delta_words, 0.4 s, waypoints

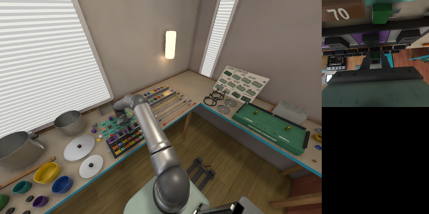R -236 723 492, 49 64 -59, 77 0 64, 27. Base. Camera 772, 0 68 73, 100 0 0

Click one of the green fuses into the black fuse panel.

R down 10 tipaway 0 close 27
